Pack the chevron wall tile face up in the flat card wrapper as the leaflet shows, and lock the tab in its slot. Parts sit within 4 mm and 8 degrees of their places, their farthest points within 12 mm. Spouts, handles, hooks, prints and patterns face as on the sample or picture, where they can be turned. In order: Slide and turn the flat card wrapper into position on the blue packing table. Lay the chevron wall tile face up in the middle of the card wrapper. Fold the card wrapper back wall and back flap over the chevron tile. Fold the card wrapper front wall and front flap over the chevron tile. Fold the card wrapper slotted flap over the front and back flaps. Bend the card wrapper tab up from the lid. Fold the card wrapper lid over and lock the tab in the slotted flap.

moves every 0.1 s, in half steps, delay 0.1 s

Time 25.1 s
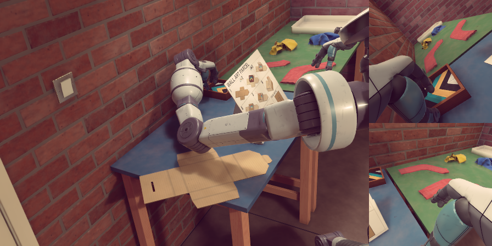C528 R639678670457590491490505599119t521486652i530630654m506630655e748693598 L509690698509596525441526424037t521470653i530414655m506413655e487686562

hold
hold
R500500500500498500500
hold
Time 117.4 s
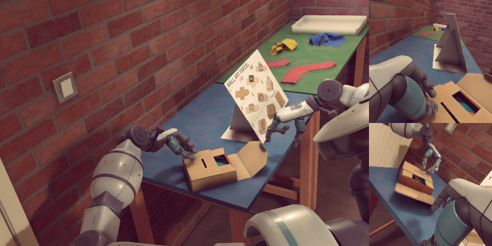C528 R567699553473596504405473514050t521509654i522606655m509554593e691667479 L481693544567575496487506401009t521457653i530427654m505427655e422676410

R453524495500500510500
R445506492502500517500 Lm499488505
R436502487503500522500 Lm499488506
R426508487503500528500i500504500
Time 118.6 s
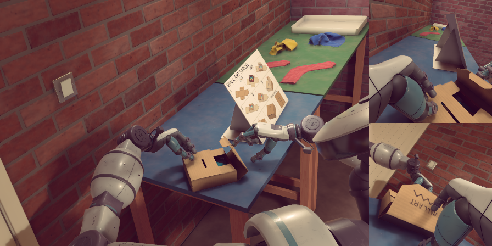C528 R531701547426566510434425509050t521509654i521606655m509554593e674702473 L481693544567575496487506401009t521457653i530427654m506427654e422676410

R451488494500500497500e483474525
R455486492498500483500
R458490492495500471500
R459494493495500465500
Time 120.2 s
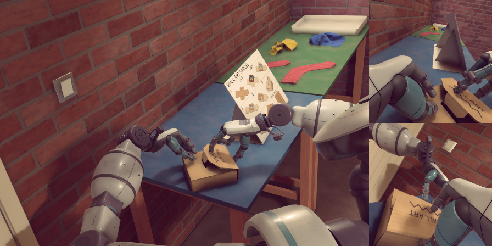C528 R512697542452587507413451512048t521511653i522605655m509554587e663669492 L481693544567574496487506401009t521457653i530427654m505427654e422676410

hold
R498506506m500500502
Rt501501500i499500500m500500502
Rm500500502
R499506504m500500502 Lm498488506
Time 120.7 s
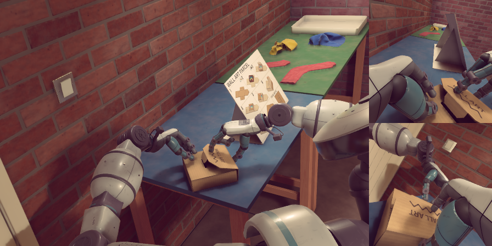C528 R512697542452587507413451512048t521511653i521605655m509554589e663669492 L481693544567574496487506401009t521457653i530427654m506427654e422676410

R501508506
R502510507500502500500i501499500
R502510507t500499500i501500500
R501508506t500498500m500500503
Ri500501500
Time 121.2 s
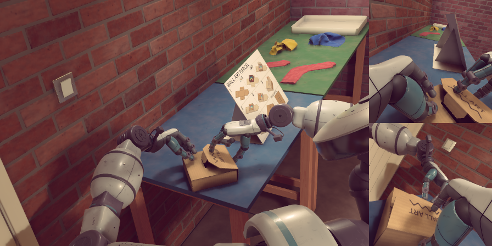C528 R512698543452587507414451513048t521512653i521606655m509554590e663669491 L481693544567574496487506401009t521457653i530427654m506427654e422676410

Rt500498500
hold
R498506506498500499500
R498502506498500493500
R496498505497500485500 Lm497489506
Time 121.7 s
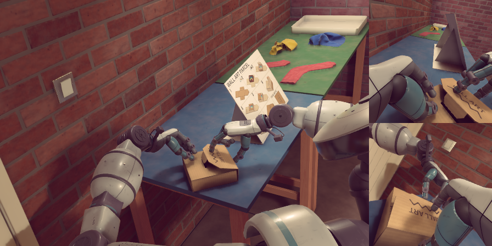C528 R513698543452587507414451513050t521510653i521607655m509554593e663669491 L481693544567574496487506401009t521457653i530427654m506427654e422676410

R495492503497500475500
R492490504495500468500
R493488505494500462500e454420525 Lm498488506
R493488505494500459500
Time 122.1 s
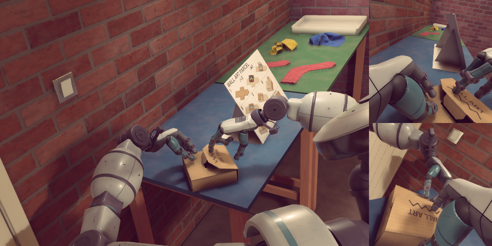C528 R513696543466594505407465514051t521509653i521607655m509554593e659660495 L481693544567575496487506401009t521457653i530427654m505427655e422676410

R493488505496500461500
R492490504494500462500
R492492507494500462500i501499500
R494492508494500462500
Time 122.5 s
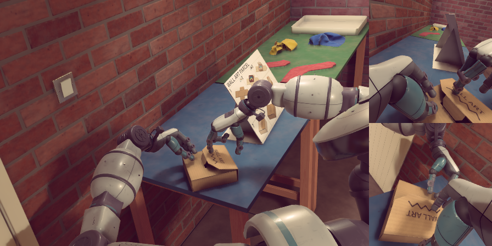C528 R513693542492600501401492514051t521509653i521607655m509554593e647645499 L481693544567574496487506401009t521457653i530427654m505427655e422677410

R495496506495500468500e439450505 Lm499488505
R495498506496500476500i500499500
R496500505498500486500i500499500
hold
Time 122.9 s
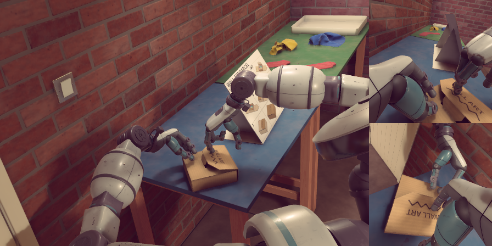C528 R513691543514599497402515514050t521509653i522606655m509554593e634636500 L481693544567574496487506401009t521457653i530427654m506427654e422676410

R499506504 Lm498489506
hold
hold
R496506502499500502500
R492504501501500506500i499500500
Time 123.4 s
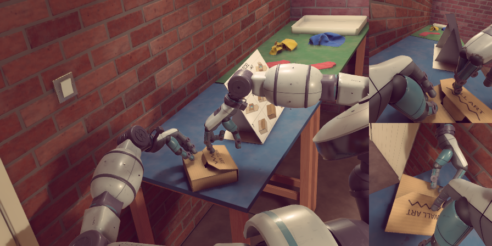C528 R513691543517599498402517514050t521509653i522606655m509554593e633635500 L481693544567574496487506401009t521457653i530427654m506427654e422676410

R485504496501500508500
R482502493501500511500
R482504493502500514500i500501500
R484502495502500514500
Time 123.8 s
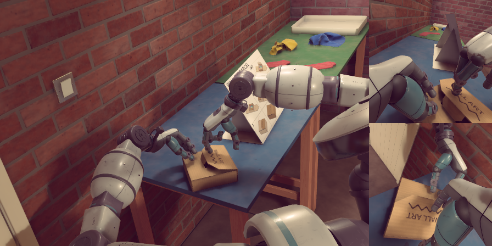C528 R510690541511599499402511514050t521509653i521605654m509554593e635637500 L481693544567574496487506401009t521457653i530427654m506427654e422676410

R484502495501500511500i501502500
R485502493500500510500
R490506497499500507500
R496506502499500504500
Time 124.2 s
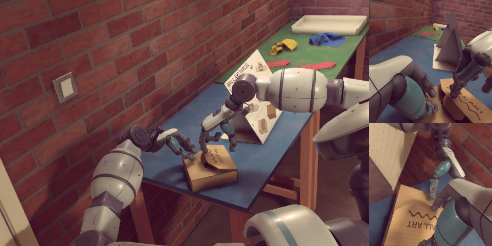C528 R507690539502600500401502515050t521509653i521606655m509554593e637639500 L481693544567574496487506401009t521457653i530427654m506427655e422676410

R499508504
R503510505
R503510505
R503508505
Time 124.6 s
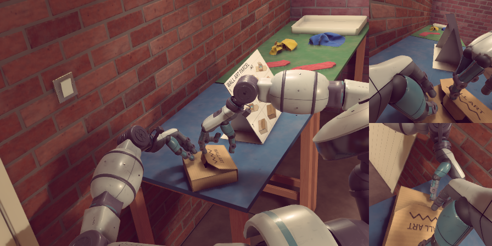C528 R507690539500600500401500515051t521509653i522608654m509554593e639641500 L481693544567574496487506401009t521457653i530427654m506427655e422676410

R501508506
Ri499499501
Ri499498501
Ri499498500
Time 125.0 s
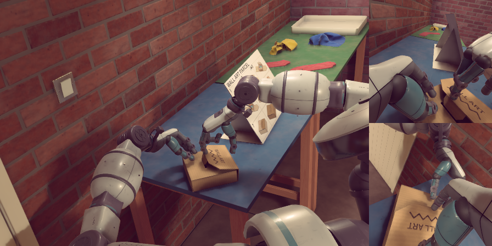C528 R507691539500600500401500515051t521509653i522608655m509554593e639641500 L481693544567574496487506401009t521457653i530427654m506427655e422676410

Lm497489505
hold
R501506506i500499500
R503506505
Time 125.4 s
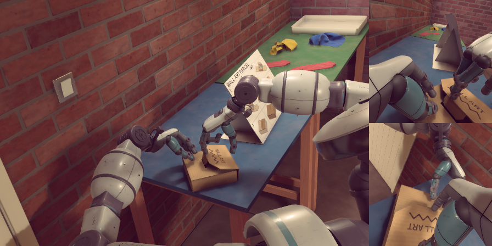C528 R507691539500600500401500515051t521509653i521607655m509554593e639641500 L481693544567574496487506401009t521457653i530427654m505427654e422676410

R503506505 Lm498489506
R503506505i501498500
hold
R501506506 Lm499489506
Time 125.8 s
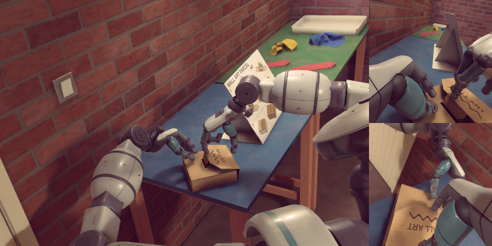C528 R508691539500600500401500515051t521509653i521607655m509554593e640641500 L481693544567574496487506401009t521457653i530427654m505427654e422676410

hold
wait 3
Ri500499500
R499506504
R501506506
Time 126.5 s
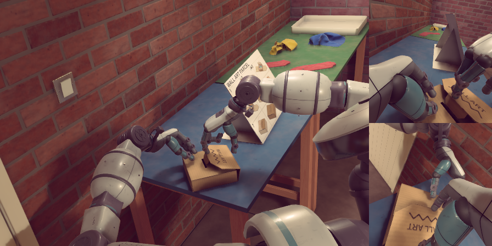C528 R509691539500600500401500515050t521509653i522606655m509554593e640641500 L481693544567574496487506401009t521457653i530427654m506427655e422676410

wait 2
Lm498489505
hold
R498506503e500492500
R495506503i500500499
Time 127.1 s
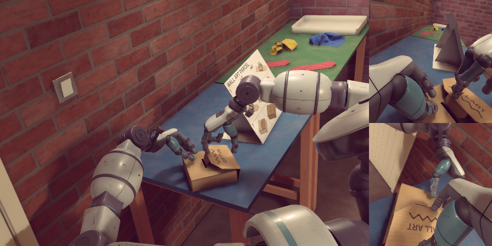C528 R509691539500600500401500514050t521509653i522606655m509554593e640641500 L481693544567574496487506401009t521457653i530427654m506427655e422676410

R495506503
R493508502i500501500
R492510504
R492512504
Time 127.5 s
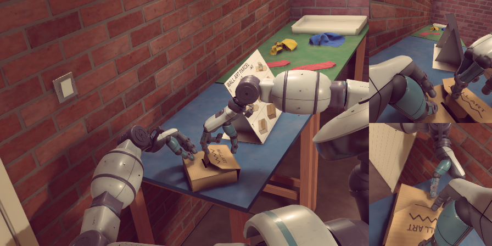C528 R508691539500600500401500515050t521509653i521606654m509554593e640641500 L481693544567574496487506401009t521457653i530427654m506427654e422677410

R495512503
R496512505
R496512505
R496510505
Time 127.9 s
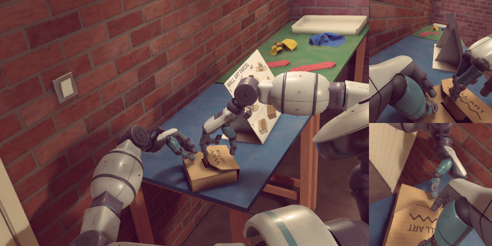C528 R507693539500600500401500515051t521509653i522607654m509554593e639641500 L481693544567574496487506401009t521457653i530427654m506427654e422677410

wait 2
Rt499499500
Rt499501501
hold
Rt499501501
hold
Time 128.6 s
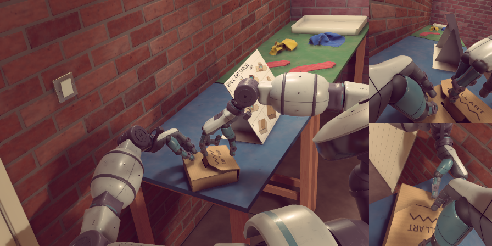C528 R507693539500600500401500514050t521509654i522607654m509554593e639642500 L481693544567574496487506401009t521457653i530427654m506427654e422677410

Rt500499500
hold
Rt500498500
Rt500499500
hold
Rt500499500
hold
R498506503500500500500t498486499 Lm497489506
R499508504501500506500t498486499
R502510504501500511500t498486498
R503512505502500514500t499489498
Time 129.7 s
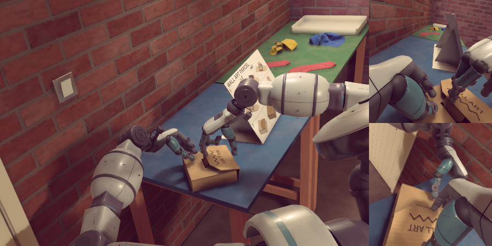C528 R507693539498600500401498514062t519497654i522606654m509554593e640642500 L481693544567574496487506401009t521457653i530427654m505427655e422677410

R502514504502500514500 Lm498489505
Rt499495499
hold
hold
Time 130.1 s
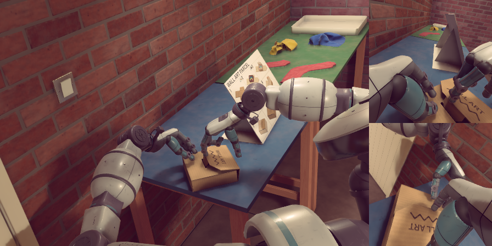C528 R507695539490599502402489514073t517487652i522607654m509554593e645647499 L481693544567574496487506401009t521457653i530427654m505427654e422677410

Lm499489505
hold
hold
R499510504499500507500 Lm499489506
R501514506502500517500
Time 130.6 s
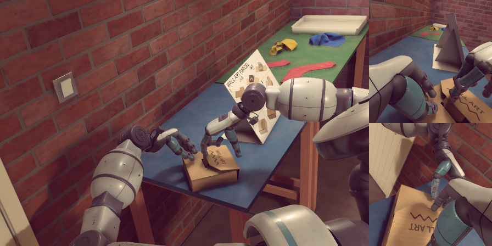C528 R507695539490599502402490514073t517487652i522606654m509554593e645647499 L481693544567574496487506401009t521457653i530427654m506427654e422677410

R503520505504500524500e539540490
R502522504503500528500e544546487 Lm498489506
R500520503503500525500
R498520503501500521500
